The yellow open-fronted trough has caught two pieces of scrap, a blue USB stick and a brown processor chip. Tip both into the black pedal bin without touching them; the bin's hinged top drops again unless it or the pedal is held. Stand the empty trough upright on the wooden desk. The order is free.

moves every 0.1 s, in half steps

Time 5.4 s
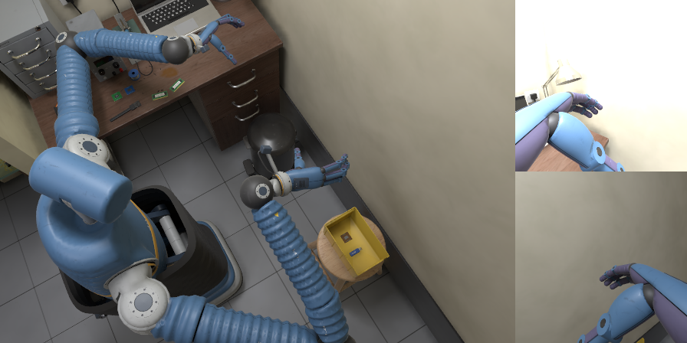C569 R531758351538555574592478468116t515473639i523611642m506611642r489611637e537790221 L468782470576565506484528405116t515527639i523389642m506389642r489389637e311790481

R498496496 L498496496
L506494493503500501500t500499500i500501500m500501500r500501500
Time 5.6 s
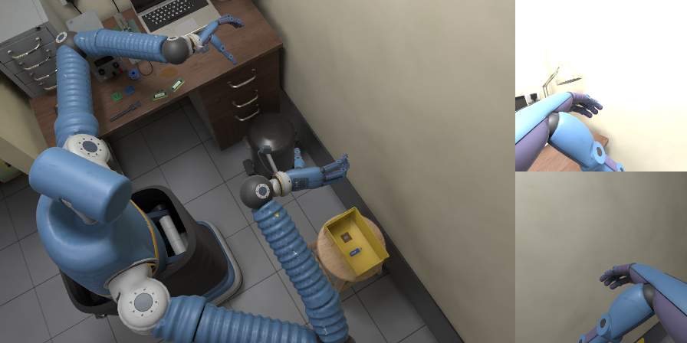C569 R531758351538556574592478468116t515473639i523611642m506611642r489611637e537790221 L468782470576565506484528405116t515527639i523389642m506389642r489389637e311790481

L516492488t500499500
L535490477506502504500t500498501i500503500m500503500r500503500
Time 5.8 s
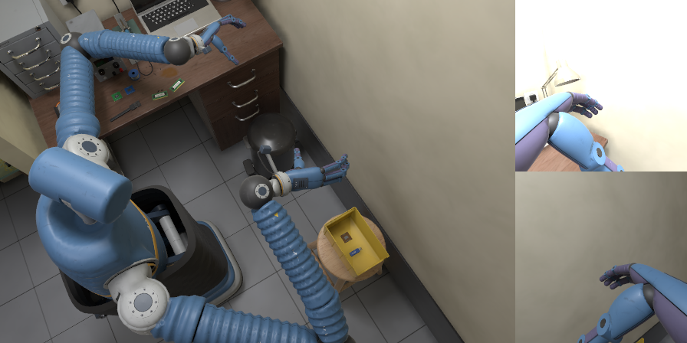C569 R531758351538556574592478468116t515473639i523611642m506611642r489611637e537790221 L470782469575565507483529406116t515526639i523390642m506390642r489389637e314793481

L554486465512502506500t500496502i500501500m500501500r500501500
L499498498500500500500t500495502i500503500m500503500r500503500
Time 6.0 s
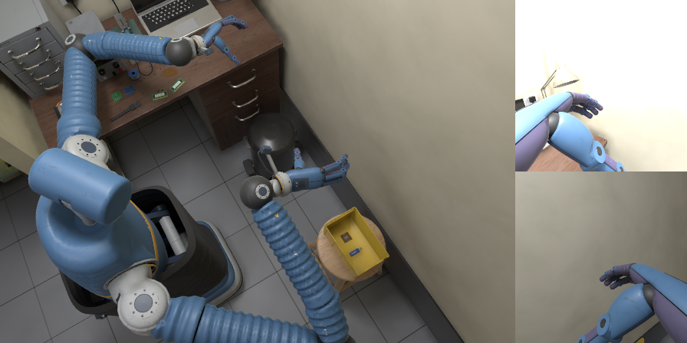C569 R531758350538556574592478469116t515473639i523611642m506611642r489611637e537790221 L471782468575566507483529406116t515523640i523391642m506391642r489391637e317795482

R498496501 Li500501500m500501500r500505500
L498496501t500494502i500502501m500501500
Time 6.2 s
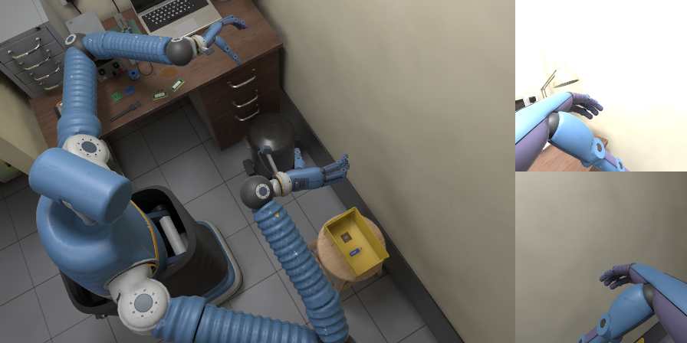C569 R531758350538556574592478468116t515473639i523611642m506611642r489611637e537790221 L471782469575566507483530406113t515521641i523393642m506393642r490394637e317795482

R497496499
hold
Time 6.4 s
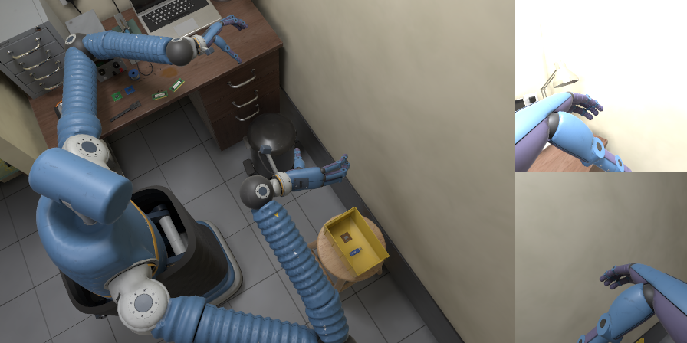C569 R531758350538556574592478468116t515473639i523611642m506611642r489611637e537790221 L471782469575566507483530406108t515517643i523394643m506393642r490395637e317795482

Li500501500r500499500
L495488498501500502500t500497501i500504500m500502500
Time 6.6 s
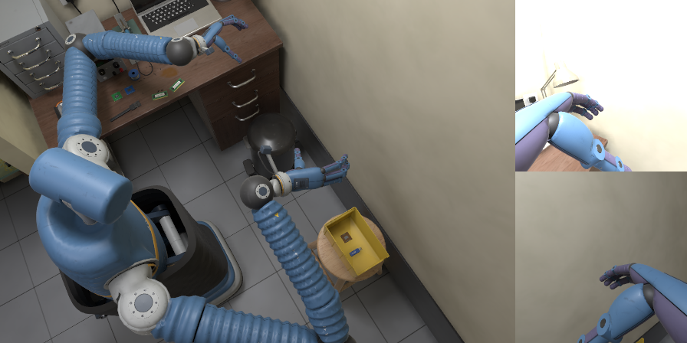C569 R531758350538556574592478468116t515473639i523611642m506611642r489611637e537790221 L471782469575566507483530406107t515516643i523394643m506393642r490395637e317795482

L490476498502502504500t500506498i500500499
L481456498502506510500t500505498i500497499m500501500r500501500
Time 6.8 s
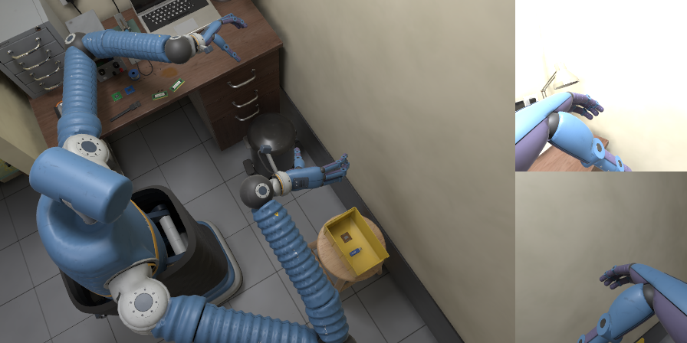C569 R531758351538556574592478468116t515473639i523611642m506611642r489611637e537790221 L470779469573568507481530406108t515518642i523395643m506394642r490395637e318794482

L471432498503508516500t500498500i500501500m500501500r500504500
L463410496506510522500t499500500i500502500m500502500r500502500
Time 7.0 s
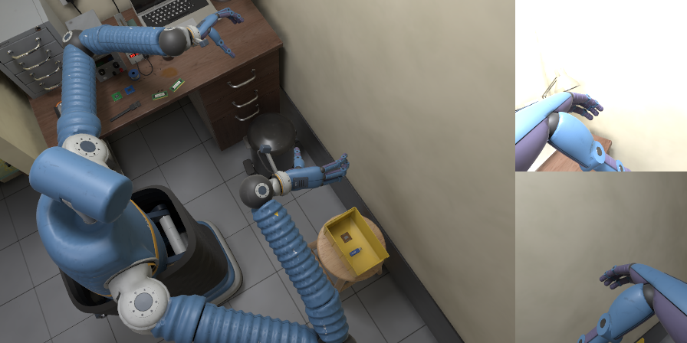C569 R531758351538556574592478468116t515473639i523611642m506611642r489611637e537790221 L466772469569572506477529407107t515517642i523395643m506395642r490397637e317791483

L458398495507512525500t500499500i500505500m500505500r500503500
L468404493510512526500t500498499i500504500m500505500r500503500e544476513
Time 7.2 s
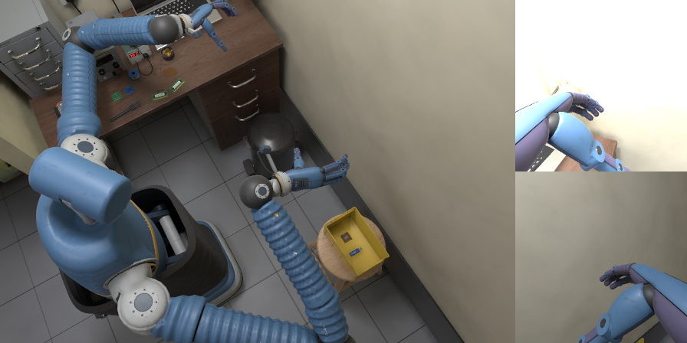C569 R531758351538556574592478468116t515473639i523611642m506611642r489611637e537790221 L462762469562578505470530409105t515518642i523398642m506398642r490398637e319788484

L488420488511512524500i500504500m500505500r500504500e569486514
L521448479511510519500t500497499i500504500m500505500r500504500e594502516
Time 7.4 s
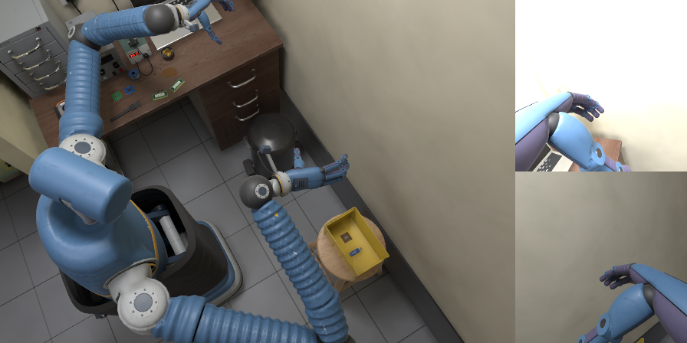C569 R531758351538556574592478468116t515473639i523611642m506611642r489611637e537790221 L461755468556583506463530412099t515515641i523400642m506401642r490401637e326786485

L555474472514508511500t500499500i500499500m500501500r500503500
L580498464517508508500t500490502i500505500m500503500r500504500
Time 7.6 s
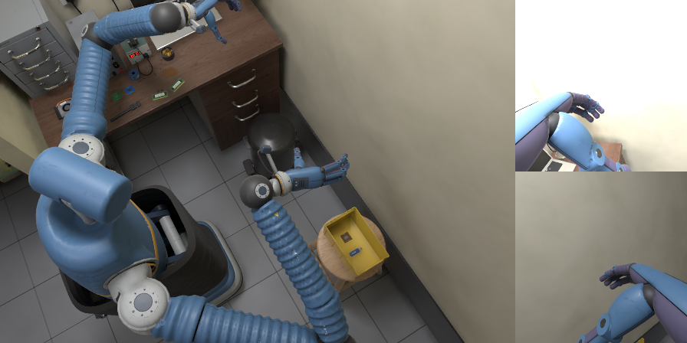C569 R531758351538556574592478468116t515473639i523611642m506611642r489611637e537790221 L468754465552585508460533415097t515514641i523401642m506402642r490403637e337787487

L596510459518508505500t500498503i500501500m500502500r500502500
L601514457519506502500t500498500i500504500m500505500r500503500
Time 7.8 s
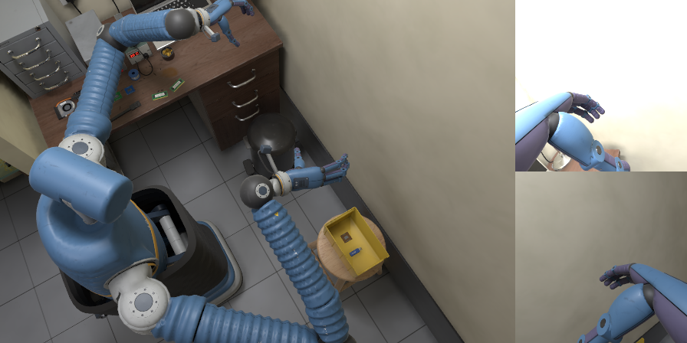C569 R531758351538556574592478468116t515473639i523611642m506611642r489611637e537790221 L478755461551585512456538418092t515511644i523404642m506404642r490405637e350789487

L603516456519506502500t500502500i500504500m500504500r500503500e615516490
L603518456520506504500t500497498m500505500r500504500e609512486
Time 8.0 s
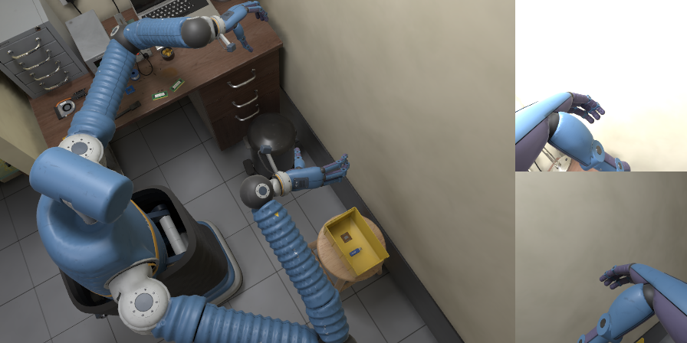C569 R531758351538556574592478468116t515473639i523611642m506611642r489611637e537790221 L489757457550585517454543422089t515511643i523406642m506407642r490407637e362791486

L604516458519508502500t500497498i500504500r500503500e604510482
L604518458519508502500i500504500m500504500r500504500e600512477
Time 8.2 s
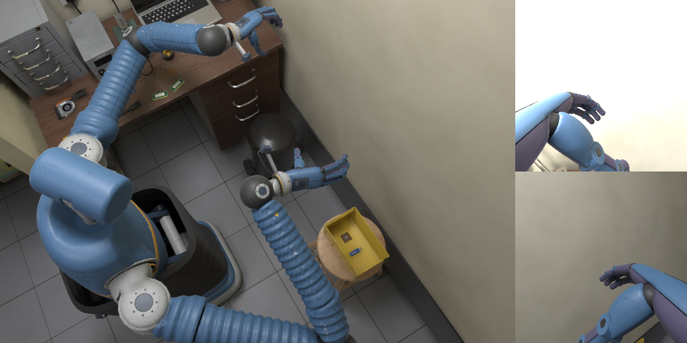C569 R531758351538556574592478468116t515473639i523611642m506611642r489611637e537789221 L501759453549584521451547426083t515508642i523409642m506410642r490409637e373791485

L602518458519506502500i500504500e598510474
L596516459517506503500i500504500m500503500r500503500e589506473
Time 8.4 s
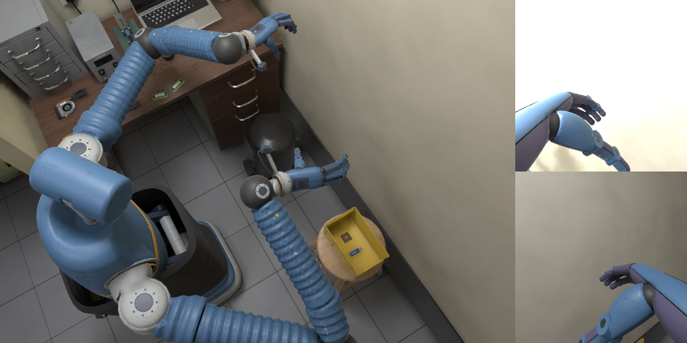C569 R531758350538556574592478468116t515473639i523611642m506611642r489611637e537789221 L512762449549583526449551431083t515509642i523411642m506412642r490411637e384792482

L587514464514506502500t500495499m500502500e577506475
L567510473512506501500t500495501i500502500m500502500
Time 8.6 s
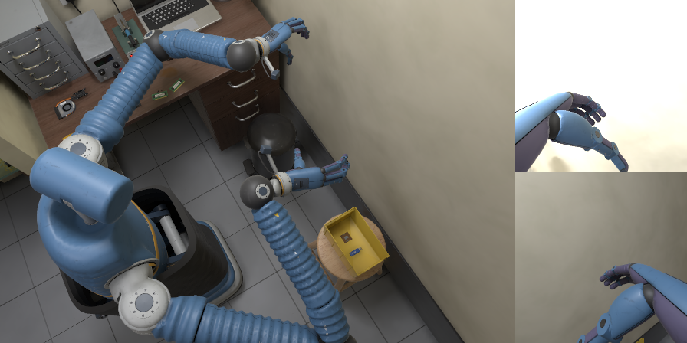C569 R531758350538556574592478468116t515473639i523611642m506611642r489611637e537790221 L521763446548583529447554434078t515506641i523413642m506413642r490412637e392792479

L542506482509504500500t500493502i500504500m500503500r500501500
L520500491t500488503i500508499m500505499
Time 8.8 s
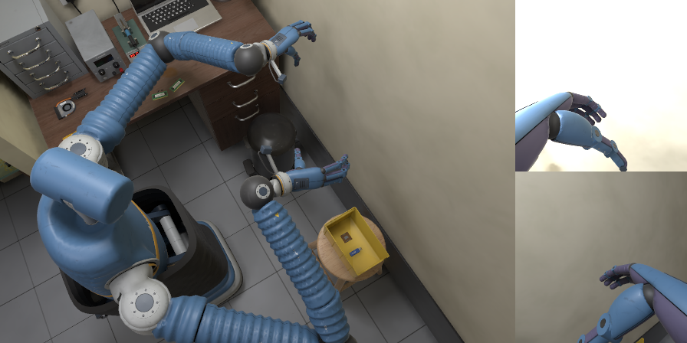C569 R531758350538556574592478468116t515473639i523611642m506611642r489611637e537789221 L525764445548582531446555437072t515502643i523416642m506415642r490413637e396792478

L505496496t500499500i500501500m500501500
L499496498t500504499i500497500m500498500
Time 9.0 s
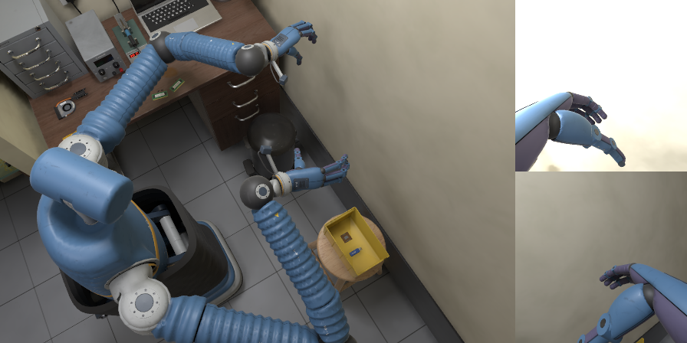C569 R531758350538556574592478468116t515473639i523611642m506611642r489611637e537789221 L525764445548582531446555437067t515499643i523417642m506416642r490413637e397792477

hold
hold
hold
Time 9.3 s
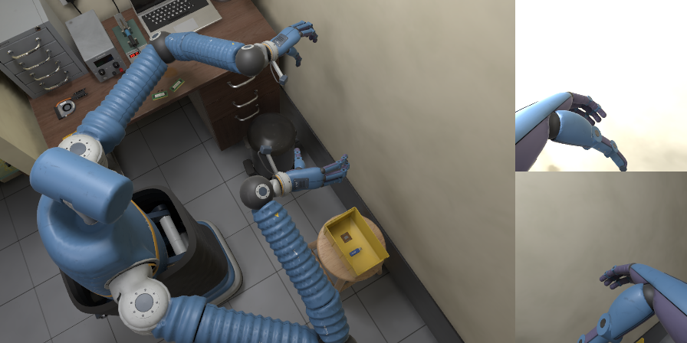C569 R531758350538556574592478468116t515473639i523611642m506611642r489611637e537790221 L525764445548582530446555437074t515504642i523414642m506414642r490413637e398792477

L497496499
L495494498
L495492498
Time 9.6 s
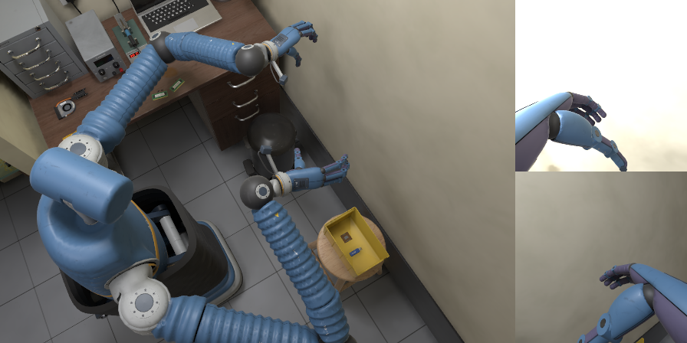C569 R531758350538556574592478468116t515473639i523611642m506611642r489611637e537790221 L525764444548582530446555437074t515504642i523414642m506414642r490413637e397792477

hold
L497496499
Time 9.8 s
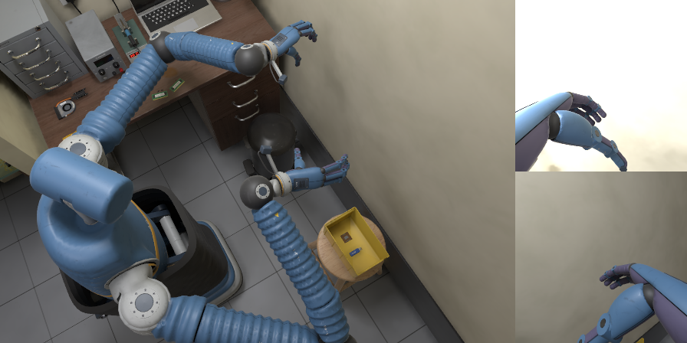C569 R531758350538556574592478468116t515473639i523611642m506611642r489611637e537790221 L525764445548582530446555437074t515504642i523414642m506414642r490413637e397792477

hold
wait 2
Le511524490
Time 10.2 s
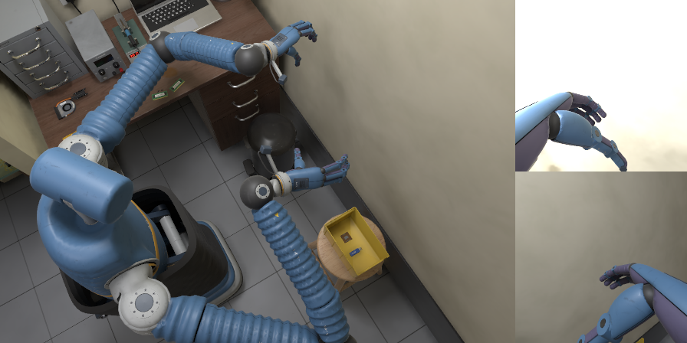C569 R531758350538556574592478468116t515473639i523611642m506611642r489611637e537790221 L525764445548582530446555437074t515504642i523414642m506414642r490413637e397792478

Le526554479
L499498498e536576468
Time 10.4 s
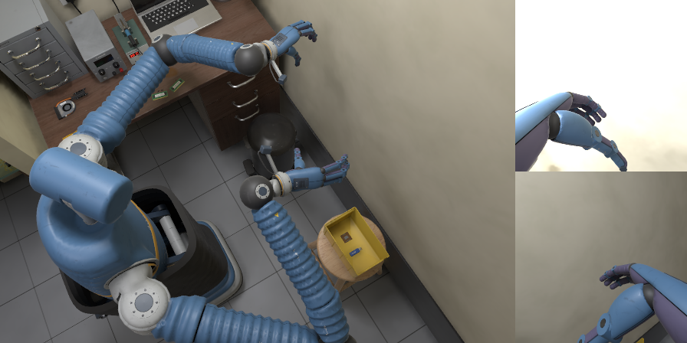C569 R531758350538555574592478468116t515473639i523611642m506611642r489611637e537789221 L525763444549582530446555437074t515504642i523414642m506414642r490413637e400797476

Le538578464
L499494498502500499500e538574460
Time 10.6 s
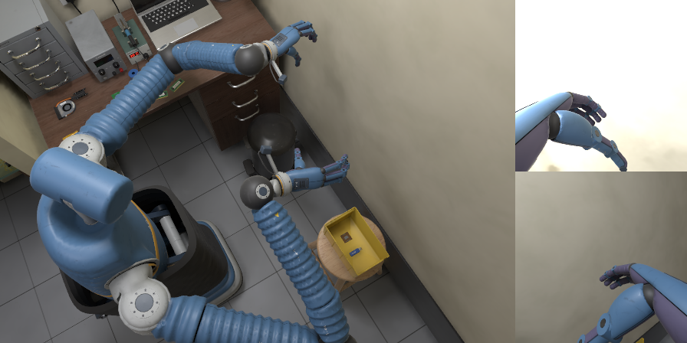C569 R531758350538556574592478468116t515473639i523611642m506611642r489611637e537790221 L525764444549582530446555437074t515504642i523414642m506414642r490413637e404805472

Le539574455
L497496499e541572450
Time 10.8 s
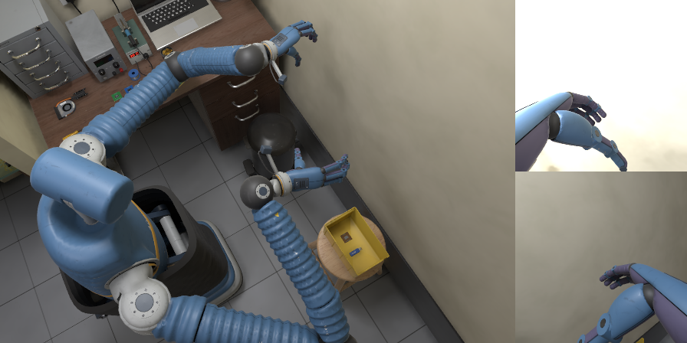C569 R531758350538556574592478468116t515473639i523611642m506611642r489611637e537789221 L525763444549582530446556437074t515504642i523414642m506414642r490413637e408812468

L497498499e541572447
Le543570442
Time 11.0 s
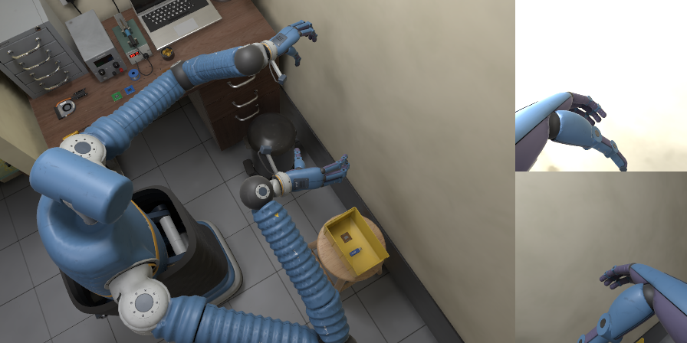C569 R531758350538556574592478468116t515473639i523611642m506611642r489611637e537790221 L525764444549582530446556437074t515504642i523414642m506414642r490413637e412819462

Le545564437
Le544560435
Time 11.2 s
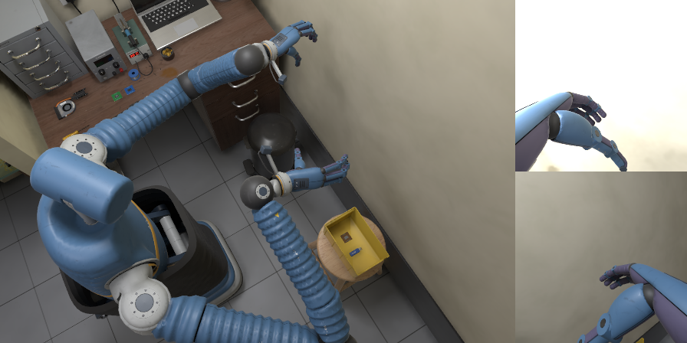C569 R531758350538556574592478468116t515473639i523611642m506611642r489611637e537789221 L525764444549582530446556437074t515504642i523414642m506414642r490413637e417826456

Le545558430
Le545556426
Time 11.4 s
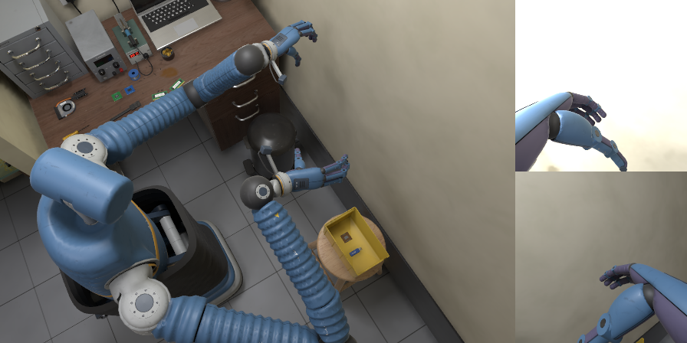C569 R531758350538556574592478468116t515473639i523611642m506611642r489611637e537790221 L525764444549582530446555437074t515504642i523414642m506414642r490413637e422832449

Le546550423
Le537540434
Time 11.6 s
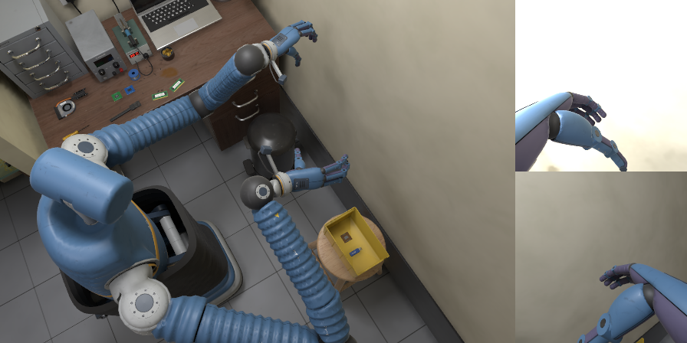C569 R531758350538556574592478468116t515473639i523611642m506611642r489611637e537789221 L525764444549582530446555437074t515504642i523414642m506414642r490413637e427837441

hold
L496496502
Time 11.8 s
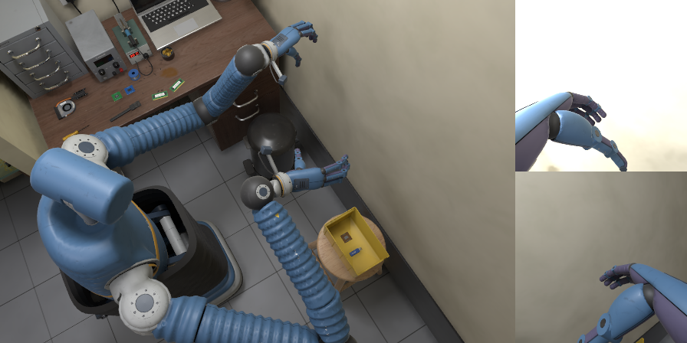C569 R531758350538556574592478468116t515473639i523611642m506611642r489611637e537790221 L525764444549582530446555437074t515504642i523414642m506414642r490413637e429840437

hold
hold
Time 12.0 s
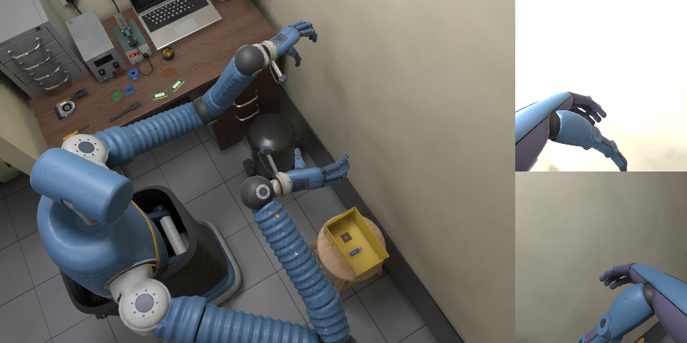C569 R531758350538556574592478468116t515473639i523611642m506611642r489611637e537789221 L525764444549582531446556437074t515504642i523414642m506414642r490413637e429839437

hold
R500504500497500499500m500499500 L493506499500498500500r500501500
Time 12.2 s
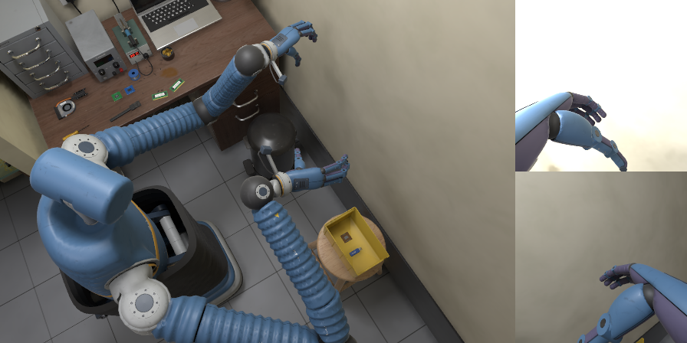C569 R531758350538556574592478468116t515473639i523611642m506611642r489611637e537789221 L525764444549582531446556437074t515504642i523414642m506414642r490413637e429839437

R504510498493498499500t500502501i500498500m500498500r500498500 L484516499t500498500i500502500m500501500r500502500
R509522496486496498500t500503501m500499500 L475536499501494497500t500490502i500506500m500503500
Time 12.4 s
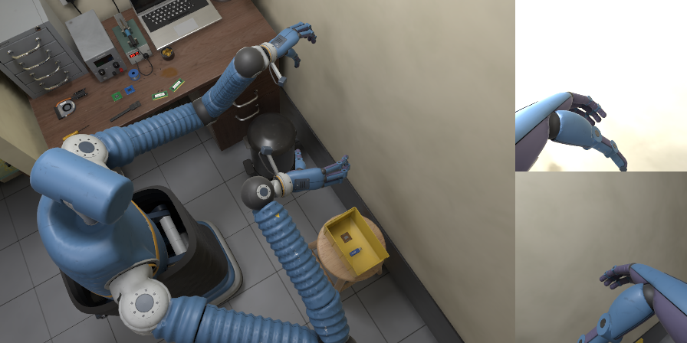C569 R532760350538557573592477469116t515473639i523610642m506610642r489611637e537790220 L524766444548582531446556437074t515503642i523415642m506414642r490414637e428841437

R515534495479494497500t500509503i500494501m500497500r500495500 L464552499501492497500t500498500i500503500r500503500
R522548494471494494500t500501500i500498500r500498500e493500470 L454572497501488497500t499500500m501500500r500503500
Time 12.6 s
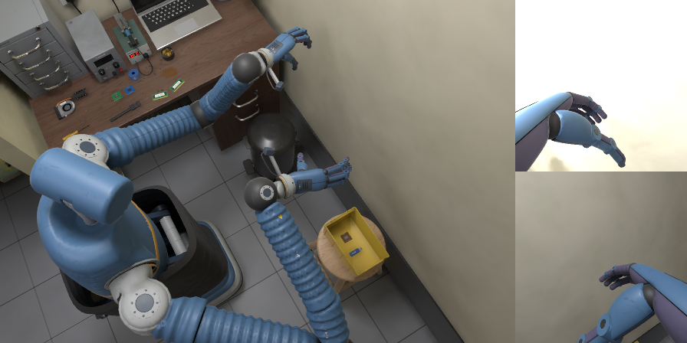C569 R534764349537562569593474473116t515477640i523608642m506609642r489609637e536790218 L520771444548581533449557435065t515498643i523419642m506416642r490415637e424846436

R525556493466492494500t500502501i500496500m500495500r500496500e491496471 L446586499500486496500t500495501i500504500m500503500r500505500
R527562492462492494500t500501500i500497499m500495500r500496500e493498475 L442596499502486495500t500499500i500501500m500501500r500501500
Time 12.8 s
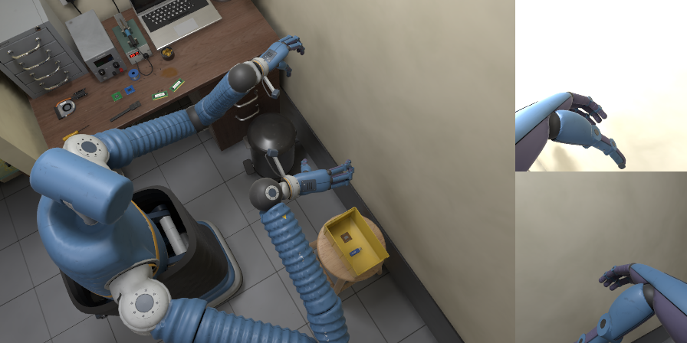C569 R537770348537569562593469479113t515478640i523606643m506607642r490607637e536789215 L515780444548580536453558433066t515499643i523419642m506416642r490418637e416854435

R527564492462492494500t500509502i500498500m500499500r500495500e494502478 L439598498503486496500t500496500i500504500m500505500r500503500
R529564491462492494500t500502500m500499500r500499500e494502483 L439596498503486496500t500497500i500503500m500505500r500504500
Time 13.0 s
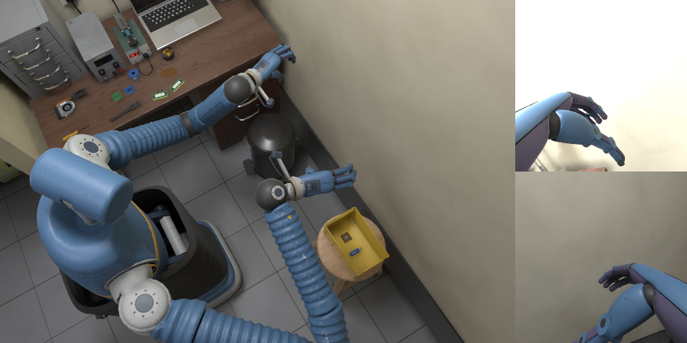C569 R540778347537576553592464487107t515482642i523603642m506604642r490604637e535789212 L509791444548579539458559431062t515497643i523421642m506418642r490419637e406863433

R529566491463492496500t500502500i500497500m500496500r500497500e495502485 L440598495501486497500t500495500i500505500r500505500
R528566493463490496500t500502499i500496500m500495500r500495500e496502491 L440598495501484497500t500496500i500504500m500505500r500505500
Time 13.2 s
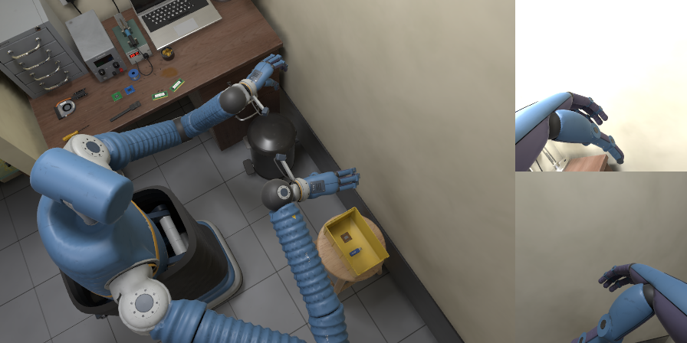C569 R543786345537582543592461495105t515483641i523603642m506603642r490603637e534789211 L503801443547578542462560430055t515493644i523424642m506422642r490422637e396870431

R528568493462490494500t500504500i500496500m500495500e497504495 L441598497503484496500t500496500i500505500m500505500r500505500
R527568492462492494500t500504501i500495500m500495500r500495500e499504498 L441596497502486495500t500497500i500504500m500505500r500505500
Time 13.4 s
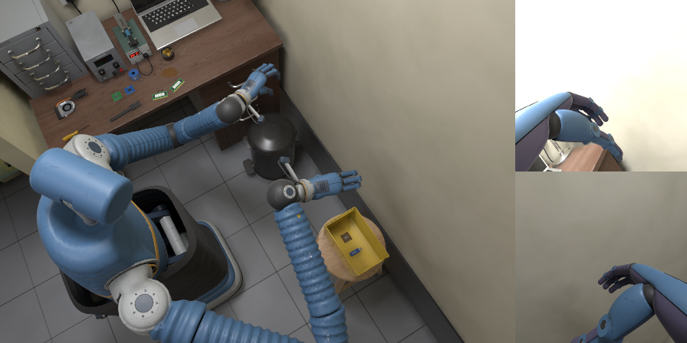C569 R547794344538587533591459504099t515486641i523600642m506599642r490599637e534789210 L496812443545577545467561428048t515490644i523427642m506425642r490425637e385877427

R526566490462492494500t500503502m500495500r500495500e499504498 L441598497500486496500t500497500i500505500m500505500r500505500
R522566485462492494500t500503500i500495500m500495500r500495500e499504498 L441598497501484497500t500497500i500504500m500505500r500504500
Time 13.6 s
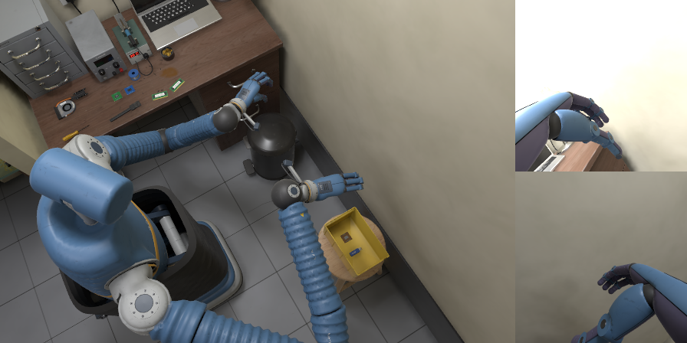C569 R550801342539590521590458512094t515488642i523596642m506596642r490596637e534789210 L490822443545576547472562427043t515487644i523429642m506429642r490429637e374883424

R518568478462492494500t500503499i500495500m500495500r500495500e498504492 L441598497503484496500t500493501i500503499m500501500r500505500
R515570471462492494500t500504499i500495500m500495500r500495500e497508488 L441598497503486496500t499499500i500501500m500501500r500501500
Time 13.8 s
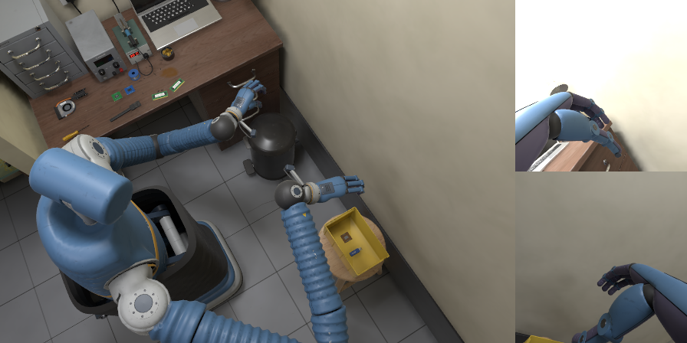C569 R552809339541591510588458521088t515490642i523593642m506593642r490593637e534789209 L484833442543575551477563426038t515485644i523432642m506431642r490431637e363887419

R511568466462490494500t500502499i500495500m500495500r500495500e494506487 L441596497502486495500t499497500i500504500m500503500r500503500
R507568463462490494500t499502500i500495500m500495500r500496500e494508487 L441596497500484496500t500497499m500505500r500504500
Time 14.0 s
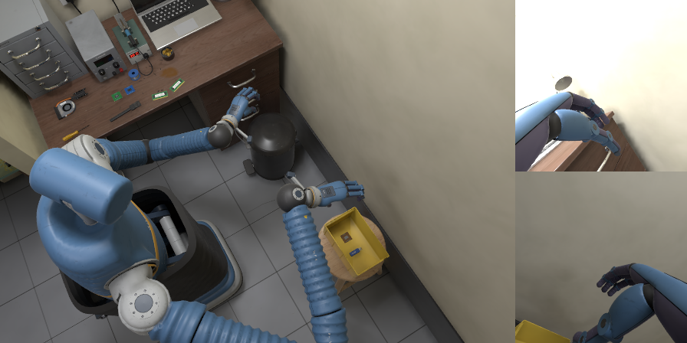C569 R554817335543590498587460530085t515490644i523590642m506590642r490589637e533790207 L478843442541574553482564425036t515484645i523433642m506432642r490432637e351890415

R504570463462492494500t500504498i500495500m500495500r500496500e496508491 L441598497501484497500t500496500i500505500m500505500r500505500
R506572462463492496500t500509500i500495500m500495500r500496500e496510491 L441598497503486496500t500495500i500504500m500505500r500505500
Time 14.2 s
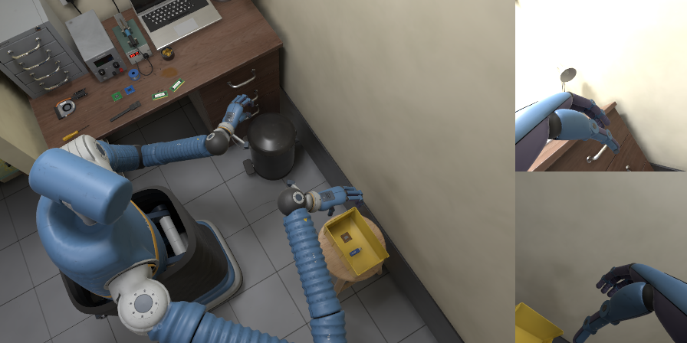C569 R555824330545588487584462538080t515492642i523587642m506586642r490587637e533791206 L472854442539573556487564425029t515480644i523436642m506435642r490436637e341892410

R506572462463492496500t500504500i500495500m500495500r500495500e496510491 L442598499503486496500t500496500i500504500m500505500r500505500
R505572460462492494500t500503500i500495500m500496500r500496500e496514491 L444598498502484495500t500495500i500505500m500505500r500504500
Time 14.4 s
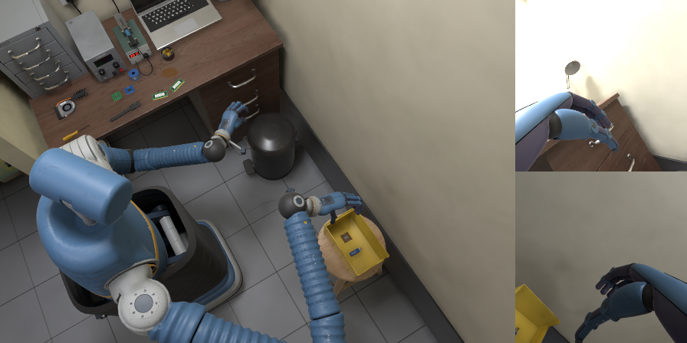C569 R556832326547585477583467545072t515496642i523584642m506583642r490584637e532791205 L465864441537572559492565425024t515478644i523439642m506438642r490439637e331893405

R505572460462490494500t500504501i500495500m500496500r500496500e496512495 L445596497502484495500t500495500i500504500m500505500r500504500
R505572460464492495500t500505501i500495500m500496500r500496500e496512497 L448600498503484496500t500499500i500502500m500501500r500503500
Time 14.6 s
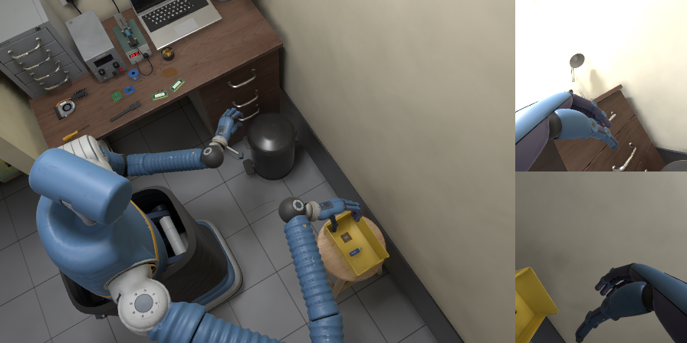C569 R557840321550580467580471553068t515498642i523581642m506581642r490581637e532793204 L460875441536571561498566425017t515475644i523442642m506442642r490442637e323893400

R504566463464492495500t500505501i500495500m500495500r500495500 L456602501504484498500t500492500i500504499m500502499r500504500
R503556470469492495500t500504501i500496500m500496500r500496500 L467606505504482500500t500499500i500501500m500501500r500501500
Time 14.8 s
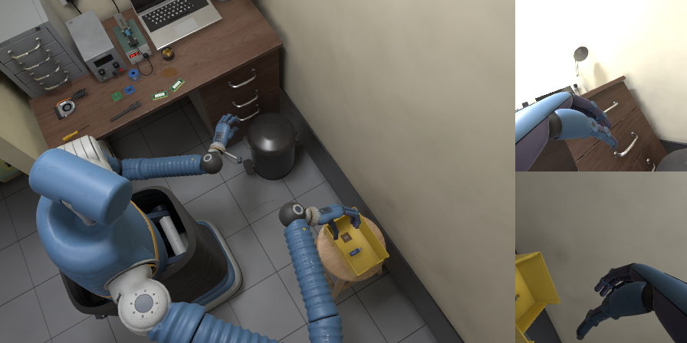C569 R558847316553574458578477558061t515501643i523577642m506578642r490578637e531794203 L455886441533569564503567426015t515473644i523443642m506442642r490444637e317893396

R504544476476494496500t500504500i500496500m500496500r500496500 L477608507504482500500t500497499i500504500m500504500r500502500e492508460
R501528484485498496500t500504500 L485608509505482502500i500499500m500499500e507510468
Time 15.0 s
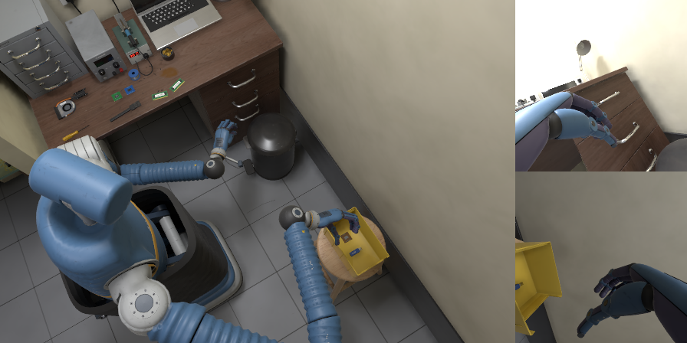C569 R559852313555569453576481562057t515504644i523575642m506575642r490576637e531795203 L452897442528568568507569428012t515471644i523445642m506444642r490445637e316894391

R498516490490498498500t500504500 L490610511505480502500t501491500i500504499m500501500r500502500e519512469
R498506496i500498500m500499500 L490612511505480502500t499500500i500501500m500501500e528516467
